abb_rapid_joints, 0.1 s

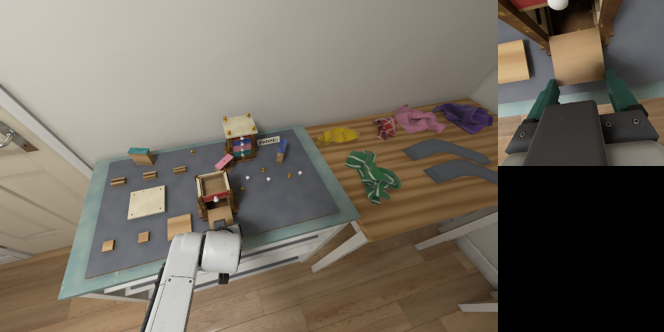R joints -96 60 113 101 -45 -48 -20, 734 203 68, 50 0 -86, 0 -100 0, 77. Torso joints 597. Base. Camera 514 176 680, 58 -15 -80, -26 -97 0
MoveAbsJ [-96.4,60.1,112.8,101.0,-45.1,-47.6,-20.2], vmax, fine, tool0;
g_MoveTo 77.3;
Set_torso [597.2];
Set_base [0.0,0.0,0.0];

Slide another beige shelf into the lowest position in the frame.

MoveAbsJ [-94.8,59.7,111.8,99.6,-45.5,-47.6,-20.0], vmax, fine, tool0;
g_MoveTo 67.6;
Set_base [0.1,0.0,0.0];
